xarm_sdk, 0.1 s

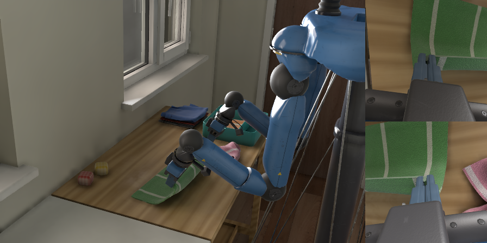R 416 -7 107, 37 24 -90, 11 -97 -22, 4. L 413 309 107, 40 -23 -89, -8 -97 22, 4. Base. Camera -154 1469 875, 39 -84 -39, -90 -43 4
right.set_servo_cartesian([416.1, -7.0, 107.4, -166.1, -22.7, 0.8])
right.set_gripper_position(39)
left.set_servo_cartesian([413.0, 309.2, 107.4, 166.3, -24.0, 0.8])
left.set_gripper_position(36)
base.move(0.0, 0.0, 0.0)

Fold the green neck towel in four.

right.set_servo_cartesian([409.5, -8.2, 106.6, -166.5, -21.9, 0.4])
right.set_gripper_position(24)
left.set_servo_cartesian([406.5, 311.0, 107.3, 166.8, -24.1, 1.0])
left.set_gripper_position(19)
base.move(0.0, 0.2, 0.0)
